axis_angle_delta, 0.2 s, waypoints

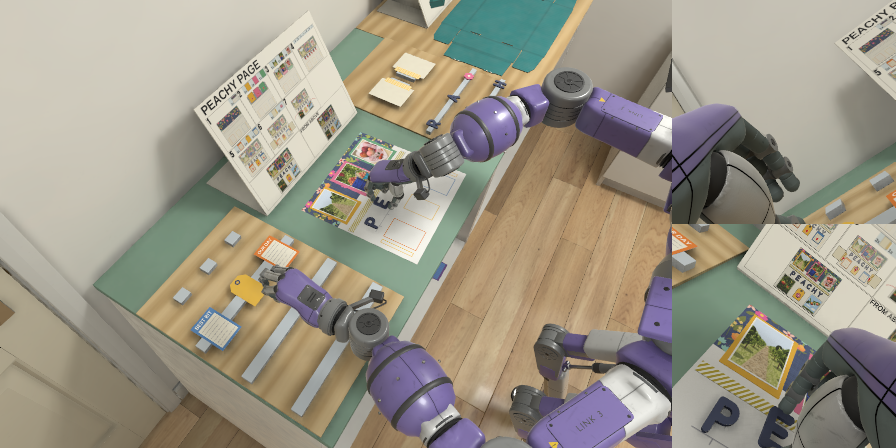R 641 21 43, 0 1 -100, 100 5 0, 18, tips 15 24 124, 15 70 125, 7 44 69, -10 41 61. L 695 357 104, 71 1 -71, -71 -1 -71, 20, tips 15 -30 125, 24 -65 125, 6 -65 125, -10 -40 66. Base. Camera 364 666 947, 30 -48 -82, -85 -53 0

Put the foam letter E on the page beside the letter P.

right position: 0.2 -0.2 -1.7; rotation: -0.08 0.16 -0.98 0.4; gripper: 0.3; thumb: 0.1 0.5 -0.1; index: 0.1 -0.4 -0.1; middle: 0.0 0.0 0.0; ring: 0.0 0.0 0.0
left position: 0.0 0.0 0.0; gripper: 2.0; thumb: 0.0 0.1 0.0; ring: 0.0 0.0 0.0
